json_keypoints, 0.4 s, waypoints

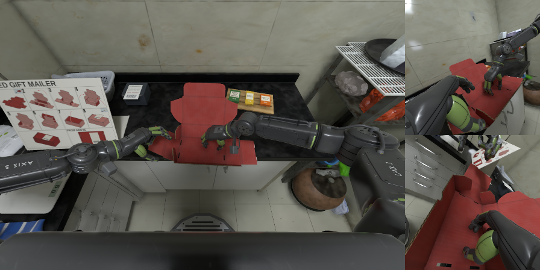R 449 -44 811, 1 2 -100, 33 94 3, 41, tips 15 19 124, 24 75 125, 6 75 125, -10 40 66, -21 40 59. L 371 149 934, 12 -56 -82, -80 44 -41, 71, tips 15 -4 124, 24 -89 126, 6 -89 125, -10 -40 67, -21 -39 60. Base. Head 0 55. Camera 92 1 1412, 57 0 -82, 0 -100 0
{"right": {"points": [447.7, -46.6, 930.9, 439.1, -72.7, 810.1, 459.1, -14.8, 811.7], "thumb": [14.9, 18.7, 124.0], "index": [23.5, 74.9, 125.3], "middle": [6.5, 75.2, 125.2], "ring": [-10.1, 40.1, 66.1], "little": [-21.3, 39.6, 59.1]}, "left": {"points": [356.8, 216.5, 1032.8, 334.5, 169.2, 915.7, 406.8, 129.5, 952.9], "thumb": [15.4, -3.9, 124.5], "index": [24.0, -89.4, 125.6], "middle": [6.2, -89.5, 125.1], "ring": [-9.7, -40.2, 66.6], "little": [-21.3, -39.2, 59.8]}, "base": [0.0, 0.0, 0.000], "head": [0.002, 0.960]}

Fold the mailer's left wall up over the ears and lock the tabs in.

{"right": {"points": [443.8, -49.0, 919.1, 435.3, -73.5, 798.0, 455.3, -16.2, 800.3], "thumb": [17.9, 18.8, 124.5], "index": [23.5, 74.2, 125.6], "middle": [6.5, 75.6, 125.2], "ring": [-9.5, 39.8, 65.8], "little": [-20.7, 38.7, 59.9]}, "left": {"points": [354.4, 186.1, 1016.7, 323.7, 123.4, 909.3, 407.2, 102.3, 935.4], "thumb": [15.4, -3.8, 124.5], "index": [24.0, -88.8, 125.3], "middle": [6.1, -89.1, 125.2], "ring": [-9.8, -40.2, 66.7], "little": [-21.1, -39.5, 60.0]}, "base": [0.3, -0.1, 0.000]}
